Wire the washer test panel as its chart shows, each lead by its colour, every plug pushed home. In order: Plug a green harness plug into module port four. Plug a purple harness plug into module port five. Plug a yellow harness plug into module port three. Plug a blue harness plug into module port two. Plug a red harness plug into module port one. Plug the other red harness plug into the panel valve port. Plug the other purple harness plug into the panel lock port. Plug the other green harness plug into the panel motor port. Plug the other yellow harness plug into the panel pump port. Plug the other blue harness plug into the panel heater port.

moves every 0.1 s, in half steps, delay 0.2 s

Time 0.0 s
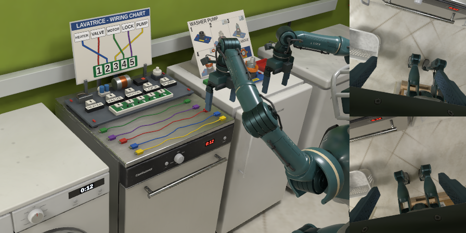C532 R614705642500600501577500564110e688665644 L555700593499600500576501564110e575671525

hold
B501500502
B503500507
B507501515
B511502523
B514502530
B517502537
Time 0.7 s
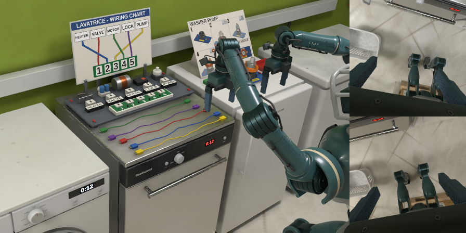C532 R612704641499600501576500565110e685665645 L554700592499600500575501566110e575671524

B520503543
B523504549
B525504555
B528504561
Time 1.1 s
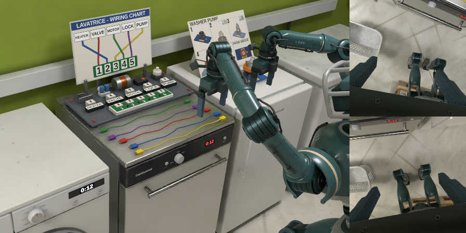C532 R597704638499600501568500573110e670665650 L545700582499600500567501574110e574671518

B530505565
B532506569
B533506573
B535506576
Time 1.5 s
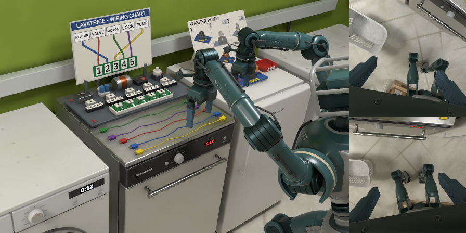C532 R575704629499600500553500585110e644665655 L534700565499600500552500585110e574671507

B536507578
B537507580
B537507581
B537507582
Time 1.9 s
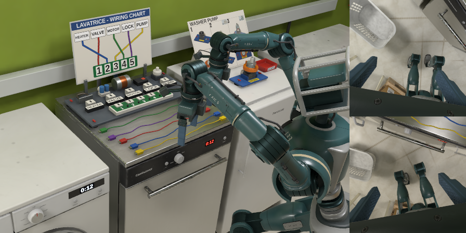C532 R546705610499600500529500596110e602665651 L523700537499600500528500596110e578671489

B538507582
B537507580
B536507579
B535506577
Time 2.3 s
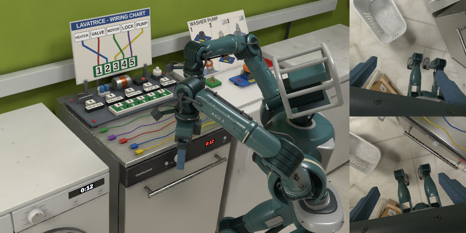C532 R524705585499600500504500600110e568665639 L520700509499600500503500600110e585671476

B534506573
B533506571
B530505566
B528505561
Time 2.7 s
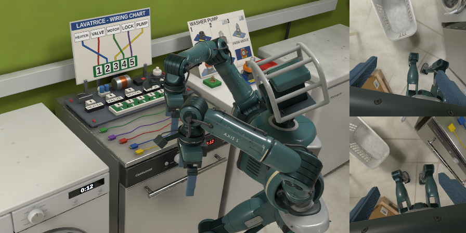C532 R510704558499600500481500598110e540665621 L524700483499600499480500598110e595671466

B525504555
B523504550
B520503545
B517502538
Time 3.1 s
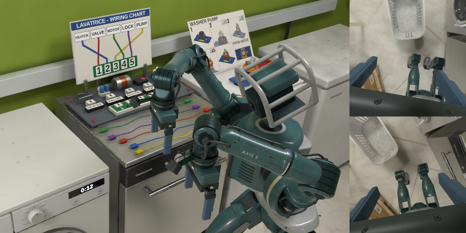C532 R505705537499600500465500594110e526665607 L531700465499600499464500593110e602671461

B514502530
B511501523
B508501516
B504501509
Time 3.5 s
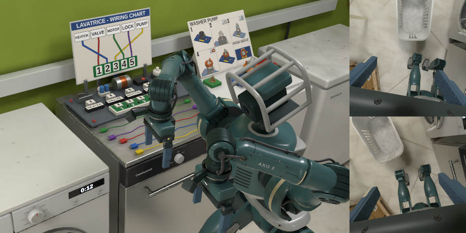C532 R503705521499600500454500589110e516665594 L537700453500600499453500588110e608671458

hold
hold
hold
hold
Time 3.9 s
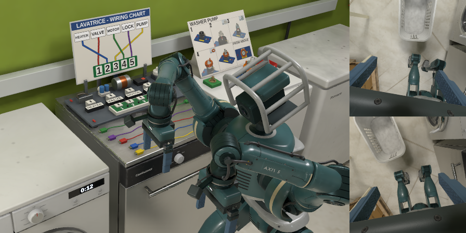C532 R502705517499600500451500587110e513665590 L539700450500600499450500587110e610671457

hold
hold
R500498500 L500498500
R500490500e500490500 L500490500e500490500
R500478500e500478500 L500478500e500478500
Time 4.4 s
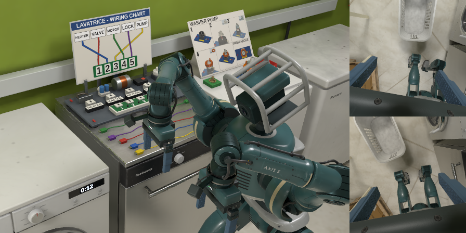C532 R502704517499600500451500587110e513665590 L539700450500600499450501587110e610671457

R500468500e500466500 L500468500e500466500
R500458500e500460500 L500458500e500460500
R500450500e501458498 L500450500e499456502
R500452500e501458498 L500452500e497456503
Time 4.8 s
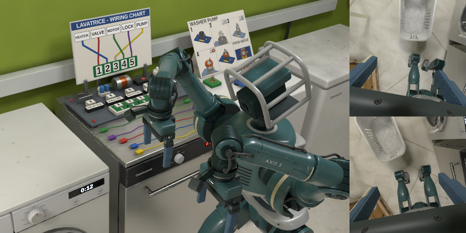C532 R502699517499600500451500587110e513661590 L539694450500600499450500587110e610666457

R500456500e502460499 L500456500e499458502
R500460500e500460500 L500460500e500460500
R500460500e500460500 L500460500e502460499
R500460500e500460500 L500460500e500460500
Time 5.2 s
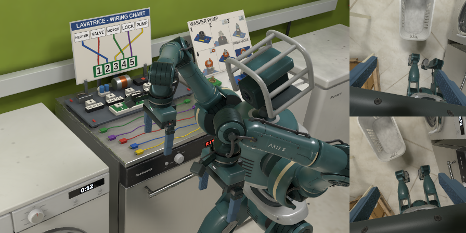C532 R502688517499600500451500587110e514651589 L539684450500600499450501587110e609656458

R500458500e500460500 L500458500e500460500
R500462500e498460501 L500462500e501462498
R500462500e498458501 L500462500e501460498
R500458500e500458500 L500460500e500458500
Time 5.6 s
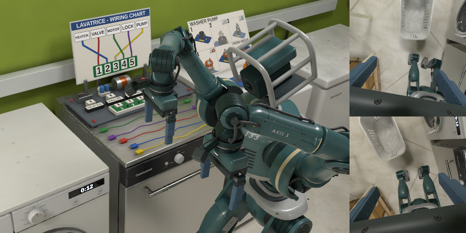C532 R502679517499600500451500587110e514642589 L539675450500600499450501587110e609648458

R500460500e500460500 L500460500e500458500
R500460500e500460500 L500460500e500460500
R500460500e500460500 L500460500e500460500
R500460500e500460500 L500460500e500460500
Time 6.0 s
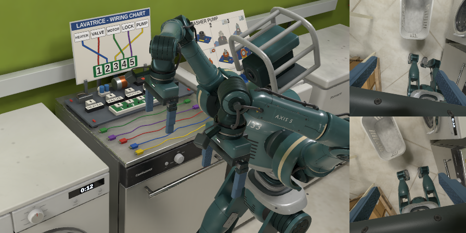C532 R502669517499600500451500587110e514631589 L539665450500600499450500587110e609636458

R500462500e500460500 L500462500e500460500
R500468500e499460502 L500468500e501462498
R500480500e497466503 L500478500e503470495
R500490500 L500490500
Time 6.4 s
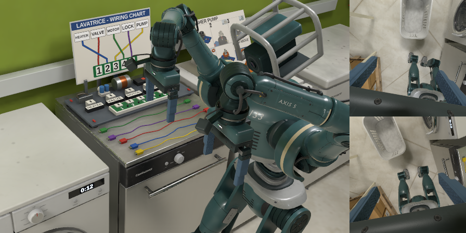C532 R502661517499600500451500587110e514624589 L539657450500600499450500587110e609629458

hold
hold
hold
hold
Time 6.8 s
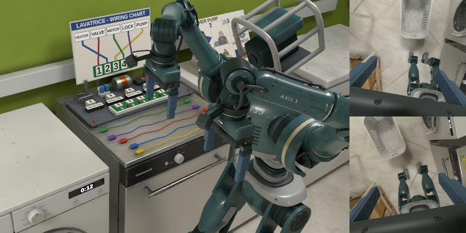C532 R502660517499600500451500587110e513620590 L539655450500600499450500587110e610626457

R533476483477480485460
R564454468457462472460
R567440473448460470460
R563430481447462471460e467514553
R558420491443462472460e466518557
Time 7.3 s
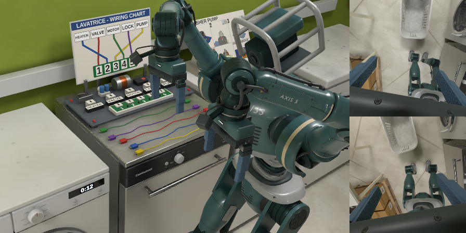C532 R511653513514597480438524574095e508622597 L539655450500600499450500587110e610626457

R549410499437466474460e460528560
R538406510435470476460e458534561
R528406519436476478467e460540560
R516404529435482480500e461546562
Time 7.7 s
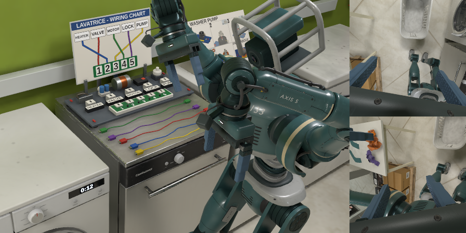C532 R522638511538579451430559541063e503625606 L539655450500600499450500587110e610626457

R505402540431486481500e461554564
R492404548429492482500e459568563
R481412553429498484500e455582549
R470420558432506487500e455594539
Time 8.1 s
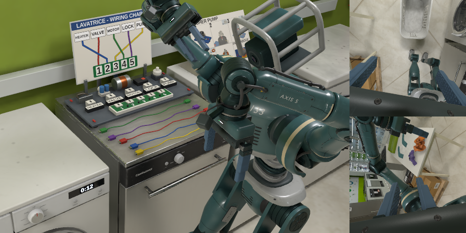C532 R526616517556540428437578495030e494635620 L539655450500600499450500587110e610626457

R463428564432512487500e459604532
R459436571430516488500e468606527
R457442578431522490500e477604521
R458450584433528491500e483604515
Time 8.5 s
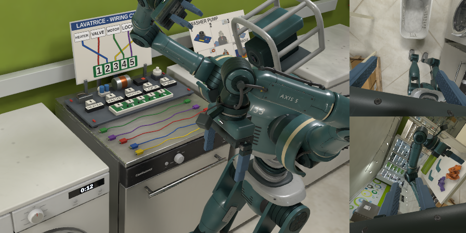C532 R521598530555493417443570456030e485655630 L539655450500600499450500587110e610626457

R462458591434530493500e491598511
R469464600434530495500e500588515 Le498498501
R479470607435530497500e507574519
R493472620434530499500
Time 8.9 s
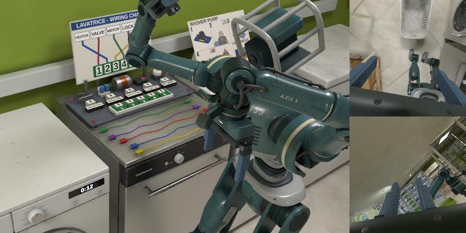C532 R512587549537447423436545438030e481677634 L539655450500600499450500587110e610626457

R505474633434530501500e529532561
R520480644433528506500e537520575
R538486649434522510500e534514557
R545492651437520511500e527522540
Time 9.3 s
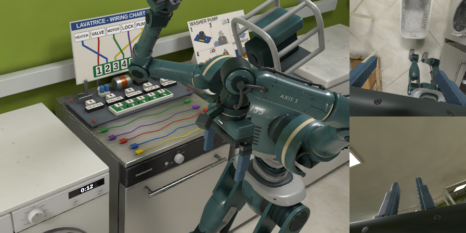C532 R510581579521412456419510442030e488691648 L539655450500600499450500587110e610626457

R551498650440518514500
R557506650441516518500
R561516649443516520500
R563524642445514519500
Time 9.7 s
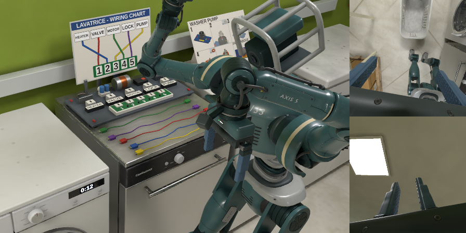C532 R519580609525404492413481455030e492695654 L539655450500600499450500587110e610626457

R566530636448514520500
R568542637448514522500
R570552636449514524500
R567560627450514524500
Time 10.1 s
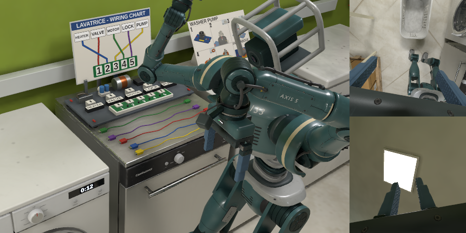C532 R534585640541413526414454480030e493701653 L539655450500600499450500587110e610626457

R563566618454514523500
R562574614456514522500
R561584612454514523500e484494473
R559598610452514523500
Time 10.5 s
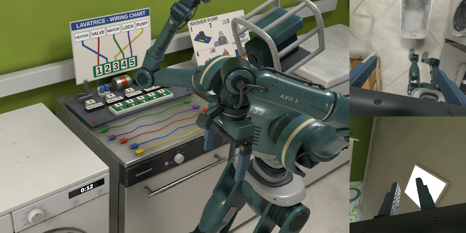C532 R550598667559436548423437510030e491704648 L539655450500600499450500587110e610626457

R554608608452512521500
R547612597453512519500
R538610585457510516500
R529616577459508515500
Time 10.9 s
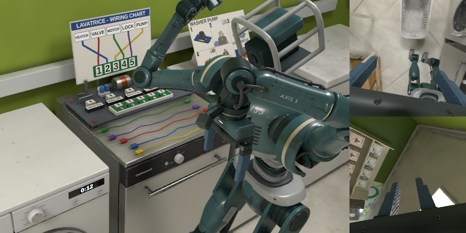C532 R564620691574466558437434541030e488703643 L539655450500600499450500587110e610626457

R526626572459508515500
R519638569456506514500
R511646563456502514500e498502492
R500648554458500513500
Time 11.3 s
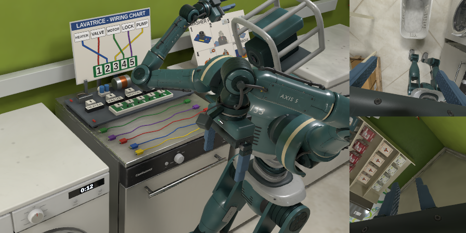C532 R571646709581495558449445566030e487703641 L539655450500600499450500587110e610626457

R489648544460498513500
R480642534462496512500
R478626525468496511500
R485576512481496507500
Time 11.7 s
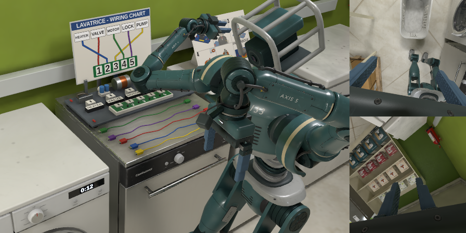C532 R572679721581521555454464581030e486703639 L539655450500600499450500587110e610625457

R495526503
hold
hold
hold
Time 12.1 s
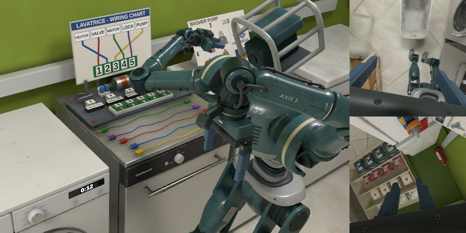C532 R569697724578533553453475585030e485703637 L539655450500600499450500587110e610625457

hold
hold
R500498500
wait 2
R481562505485496504500
R458626507472492510500
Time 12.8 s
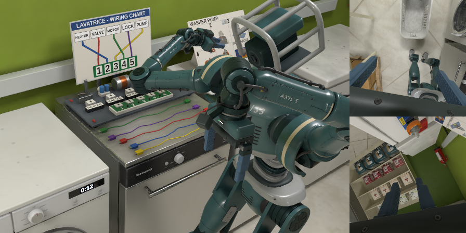C532 R569697724578534553453474585030e485703637 L539655450500600499450500587110e610625457

R440650502466488513500
R431648492467486515500
R427638483469486517500
R423624475474486517500
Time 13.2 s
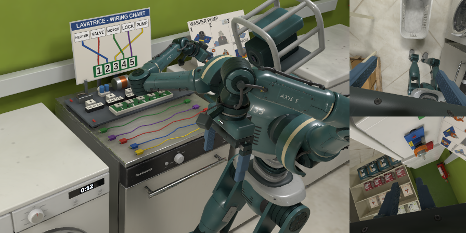C532 R561719725573547550450486586030e484704633 L539655450500600499450501587110e610625457

R424608471478488516500
R426594470479488516500
R436574472483490513500
R445558473487492512500
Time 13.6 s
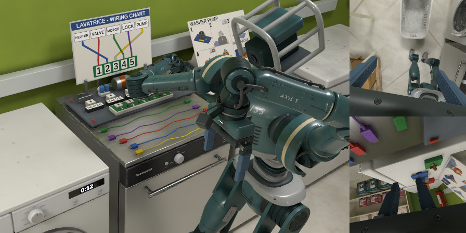C532 R544746720561565545442497582030e482704626 L539655450500600499450500587110e610625457

R469532484491496506500
R490510494497498503500
hold
hold
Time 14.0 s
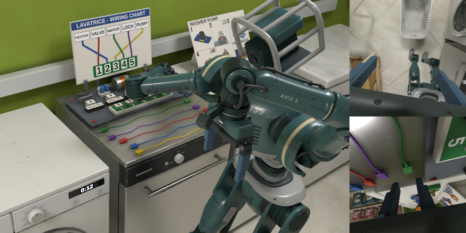C532 R532759715553574542438500578030e481703622 L539655450500600499450500587110e610625457

hold
R504520507
R508540514
R513540517
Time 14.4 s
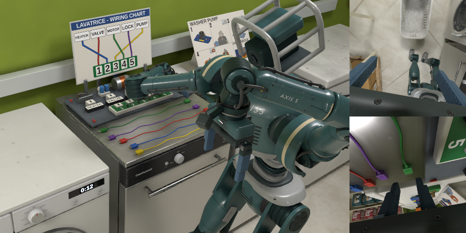C532 R532760715552575542437500578030e481703623 L539655450500600499450500587110e610625457

R516530514
R513520511
R511516509
R507512504
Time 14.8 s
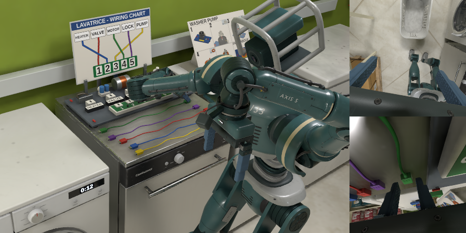C532 R535767718552575542438500578030e483706626 L539655450500600499450500587110e610625457

R503504503
hold
R502500499
R502500499500500500470
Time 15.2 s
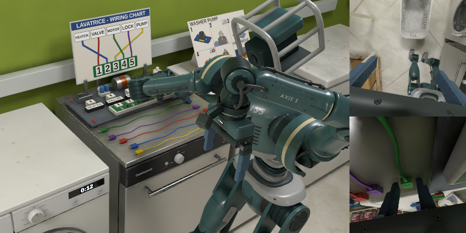C532 R537770719552575542437500578030e484708628 L539655450500600499450500587110e610625457

hold
hold
hold
R498498501498500501500
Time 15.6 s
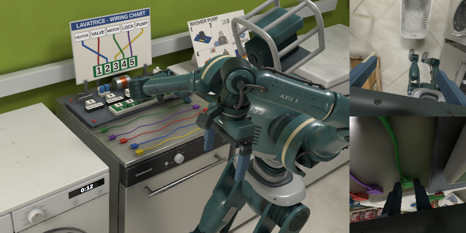C532 R537770719552575542437500578019e484708628 L539655450500600499450500587110e610625457

R498484501491500511500
R501468502482500524500
R501456502477500529500
R494448500477500529500
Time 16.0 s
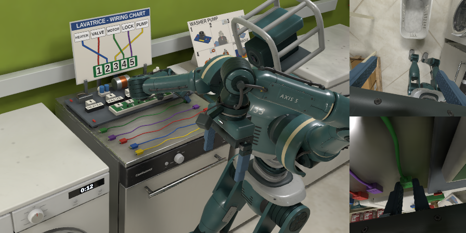C532 R537767719548579538437500578018e483700633 L539655450500600499450501587110e610625457

R481444497477500529500
R468442496477500529500
R457446495477500529500
R447454494477500529500
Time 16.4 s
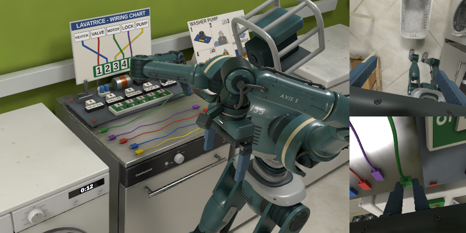C532 R535757719530592525437500578018e484690641 L539655450500600499450501587110e610625457

R440464491477500529500
R437472490475500530500
R435480491475500530500
R433484489477500529500
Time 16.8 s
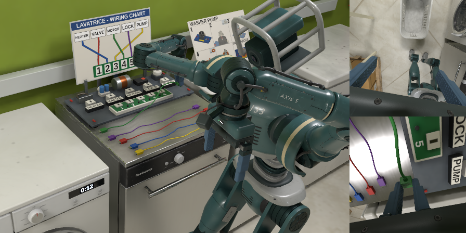C532 R522746717506600505437500578018e487680648 L539655450500600499450500587110e610625457

R433490489477500529500
R433494491477500529500
R437500490477500529500
R442506491477500531500
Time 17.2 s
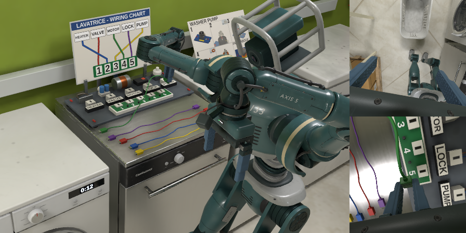C532 R509743715487599489437500578018e490676652 L539655450500600499450500587110e610625457

R450512493477500531500
R464516495477500529500
R477522500477500529500
R488526503477500529500
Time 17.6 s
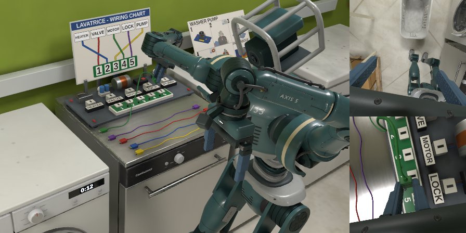C532 R496744714466590472437500578018e495675659 L539655450500600499450500587110e610625457

R497524503477502529500
R503520503478502527500
R505512503488500516500
R502504501
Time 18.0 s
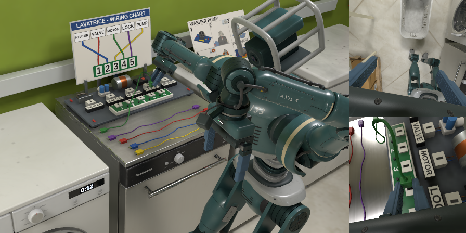C532 R493749714445571456438500578018e509679673 L539655450500600499450500587110e610625457

hold
hold
hold
R500508500
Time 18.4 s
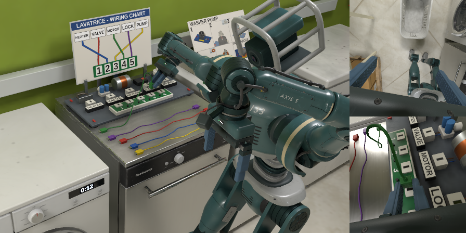C532 R493750714442567453437500578018e511680674 L539655450500600499450500587110e610625457

R499514498
R499516498499498502500
R500514500
R502514499
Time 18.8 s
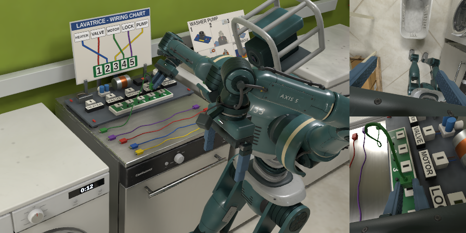C532 R493752714442567453437500578018e512681675 L539655450500600499450500587110e610625457

R500514500
R500512500
R500512500
R500514500
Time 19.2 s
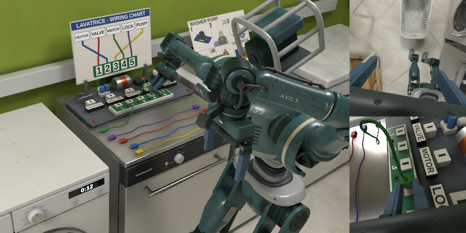C532 R493755714442566453437500577018e513682676 L539655450500600499450500587110e610625457

R500518500
R498524501
R498528501
hold
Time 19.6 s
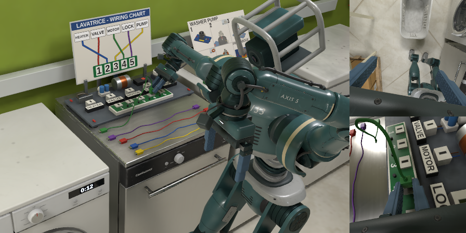C532 R493757714441566452437500577018e515682677 L539655450500600499450500587110e610625457

hold
R498510501
R498500501
R498498501
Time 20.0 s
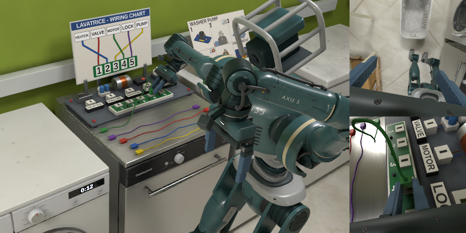C532 R493758714441565452436500577018e516683677 L540655450499600499450500587110e610625457

hold
hold
hold
hold
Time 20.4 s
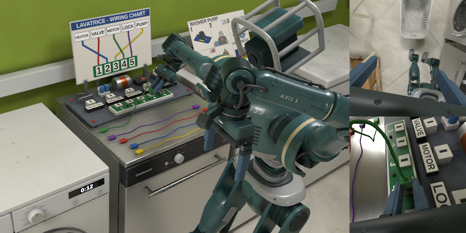C532 R493758714442566453437500577018e515683677 L539655450500600499450500587110e610626457

R498498501500500500511
hold
hold
hold
R502500501
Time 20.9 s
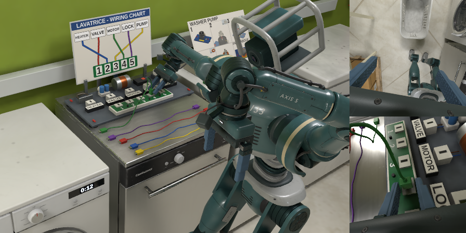C532 R493758714442566452436500577029e515682677 L539655450500600499450501587110e610625457

R510490506
R515478510502500499500
R520466513509500489500
R521458515517500479500
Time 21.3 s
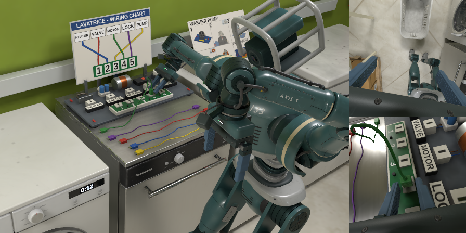C532 R494756715442566453437500577029e515682677 L539655450500600499450501587110e610625457

R522450513522500473500
R523444510523500471500
R526440505523500471500
R529440500523500471500
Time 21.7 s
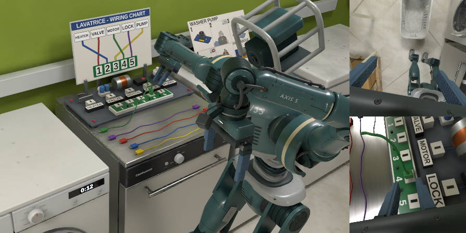C532 R500745718457583465437500577029e504678668 L539655450500600499450501587110e610625457

R531444494523500471500
R534448489523500469500
R541456483523500469500
R547468475523500471500
